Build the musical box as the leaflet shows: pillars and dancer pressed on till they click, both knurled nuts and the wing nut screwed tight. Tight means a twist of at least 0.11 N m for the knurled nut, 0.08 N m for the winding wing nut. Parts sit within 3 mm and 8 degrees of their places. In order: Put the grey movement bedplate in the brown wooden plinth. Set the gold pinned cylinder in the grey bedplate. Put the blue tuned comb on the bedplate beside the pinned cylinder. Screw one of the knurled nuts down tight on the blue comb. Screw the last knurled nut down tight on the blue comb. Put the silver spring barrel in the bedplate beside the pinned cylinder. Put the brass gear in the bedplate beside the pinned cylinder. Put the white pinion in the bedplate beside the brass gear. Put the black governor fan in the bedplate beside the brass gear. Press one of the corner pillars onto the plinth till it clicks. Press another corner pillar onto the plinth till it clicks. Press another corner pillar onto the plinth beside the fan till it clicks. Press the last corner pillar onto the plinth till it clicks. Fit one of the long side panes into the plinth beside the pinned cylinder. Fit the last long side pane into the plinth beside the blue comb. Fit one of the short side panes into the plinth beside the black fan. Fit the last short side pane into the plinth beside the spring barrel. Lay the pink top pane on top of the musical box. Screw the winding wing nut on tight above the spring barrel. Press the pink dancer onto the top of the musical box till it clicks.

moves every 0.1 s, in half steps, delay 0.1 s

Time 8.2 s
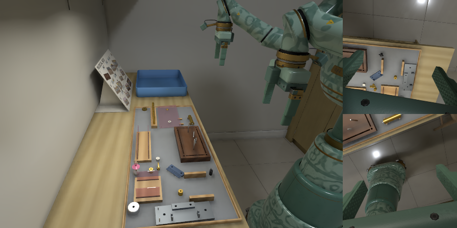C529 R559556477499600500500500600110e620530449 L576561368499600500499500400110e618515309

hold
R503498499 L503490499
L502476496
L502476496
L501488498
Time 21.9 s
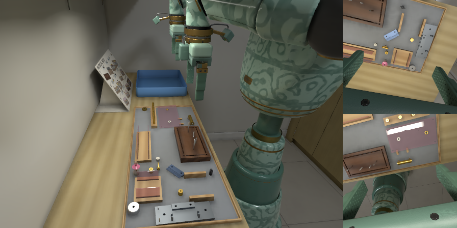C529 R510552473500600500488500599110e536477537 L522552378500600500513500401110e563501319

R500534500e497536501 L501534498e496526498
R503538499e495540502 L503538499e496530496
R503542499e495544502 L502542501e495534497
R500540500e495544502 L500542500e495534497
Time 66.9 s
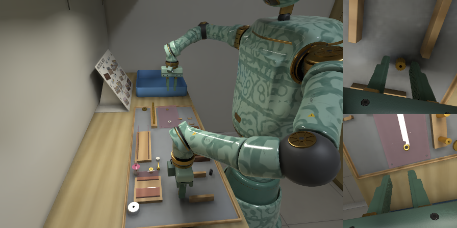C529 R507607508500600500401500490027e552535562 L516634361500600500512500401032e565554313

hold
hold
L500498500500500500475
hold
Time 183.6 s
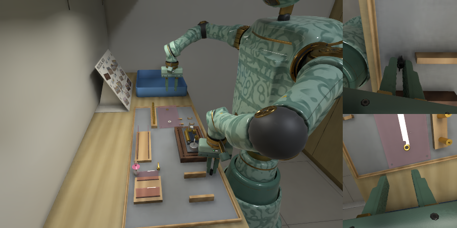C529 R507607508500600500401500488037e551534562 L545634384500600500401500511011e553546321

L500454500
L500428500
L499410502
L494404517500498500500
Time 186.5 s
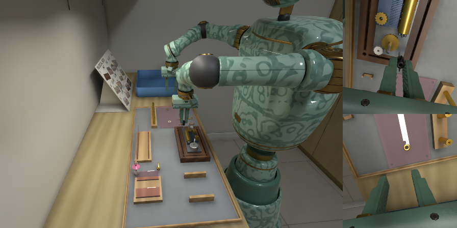C529 R507608508500600500401500488037e551534562 L521620446500600500401500488011e529538380

L503508499
L503510499
L500510500
L500510500
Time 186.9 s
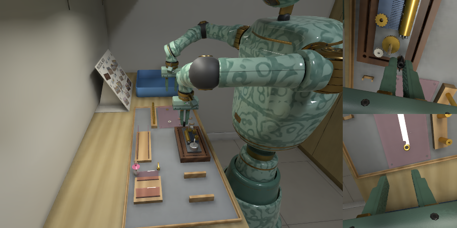C529 R507608508500600500401500488037e551534562 L522622446500600500401500489011e529540380

L501510498
L501510498
L500512500
L500512500
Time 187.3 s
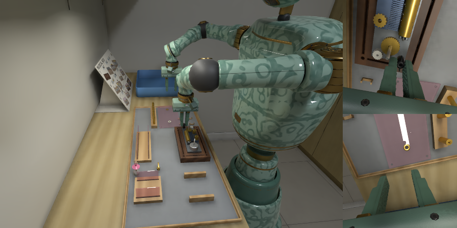C529 R507608508500600500401500488037e551534562 L522624446500600500401500489011e530542380

L500510500
L501508498
hold
hold
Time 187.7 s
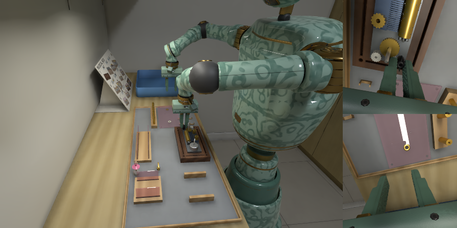C529 R507607508500600500401500488037e551534562 L522626446500600500401500489011e530543381

L500500500
hold
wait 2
L500500500500500500510
L500500500500500500509
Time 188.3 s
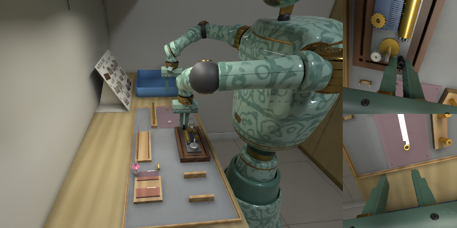C529 R507607508500600500401500488037e551534562 L522626446500600500401500489011e530543381

hold
hold
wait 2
L501482498
L502464496
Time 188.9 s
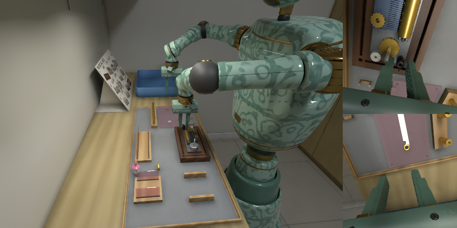C529 R507608508500600500401500488037e551534562 L522626446500600500401500489020e530543381

L501440489
L502426479
L502442447
L504468415
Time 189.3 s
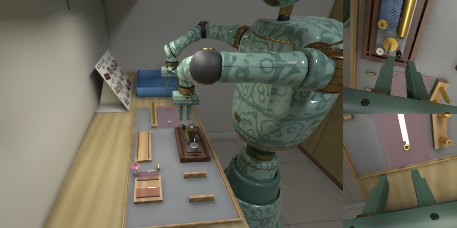C529 R507607508500600500401500488037e551534562 L522613443500600500401500489020e529534377

L504486397
L506494394
L506498394
R501500498502500501491 L506498394
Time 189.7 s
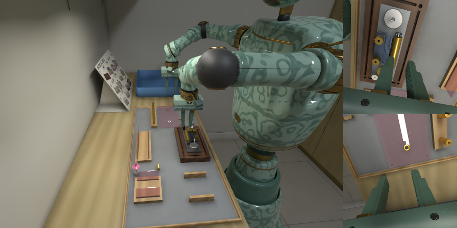C529 R507608508500600500401500488037e551534562 L523610421500600501401500489020e531530357

R494502486502502501500 L503498394
R487504469500504500500 L504496393
R477506448500510500500 L504498393
R469510431500514500500 L505498395
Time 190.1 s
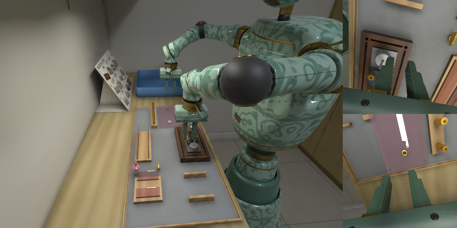C529 R504608504500600500400500491028e548534560 L524609399500600501401500489020e540529336

R464512420500516500500 L506496394498498499500
R461512416500520500500 L506496394
R461514413500522500500 L506498394
R462514414499520502500 L507498396
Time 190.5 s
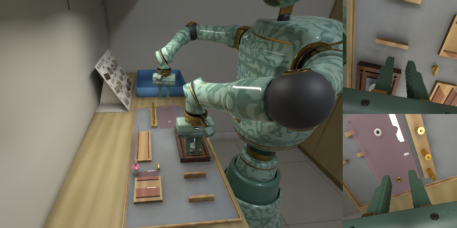C529 R496611487501600501400501504028e534534547 L525609376500600501401500488020e555529318

R461512416497520501500 L504496397
R463512421497518501500 L504496402
R470516434499514502500 L505496413
R478520449499510502500e476508445 L504498428
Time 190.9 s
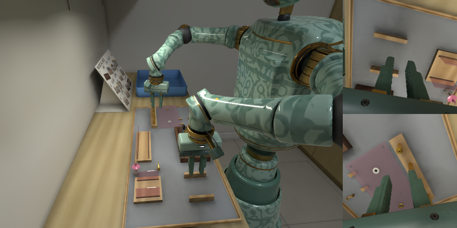C529 R488614469501600500402501518028e523536531 L526608354500600501401500488020e572530306

R486522471499508502500 L503498450
R493520487 L503498468
R497514496 L501498485
L500498496
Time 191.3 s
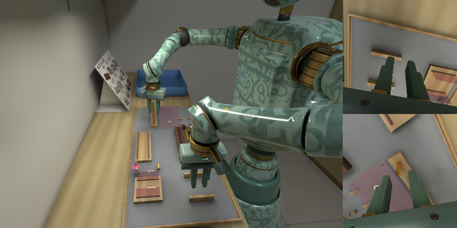C529 R486619463500600500403500523028e519538522 L527608344500600500401500488020e581532302

hold
hold
R503512499
R503526499
R503536499
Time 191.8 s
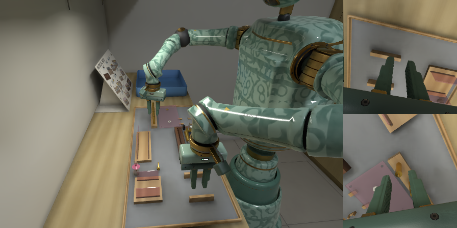C529 R486620463500600500403500523028e519540522 L527608344500600500401500488020e581532302

R503538499500502500500
R502530501
R502518501
R502508501
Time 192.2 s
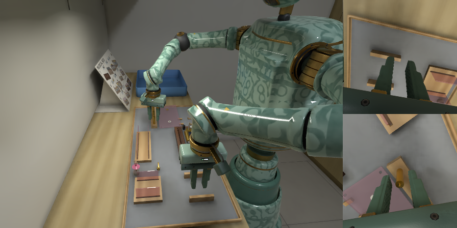C529 R486628463500600500403500523028e519544520 L527608344500600500401500488020e581532302

hold
R500500500
R500498500500500500472
hold
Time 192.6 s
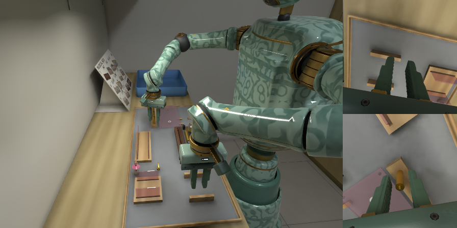C529 R486629463500600500403500523028e519545520 L527608344500600500401500488020e581532302

hold
hold
hold
hold
R500490500
